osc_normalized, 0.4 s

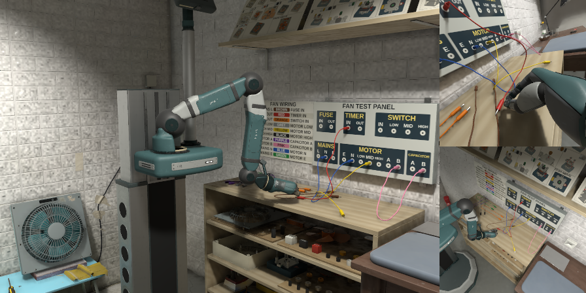R 273 469 37, -19 84 -51, 97 22 0, 0, tips 16 39 124, 18 51 126, 6 44 67. Base. Camera 1320 -799 457, -77 63 -14, 64 77 -1

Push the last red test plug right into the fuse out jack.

[0.002, 0.002, -0.001, -0.033, -0.030, 0.015, 1.00, 0.004, -0.021, 0.000, -0.002, 0.026, 0.007, 0.000, 0.000, 0.011, 0.000, 0.000, 0.000]
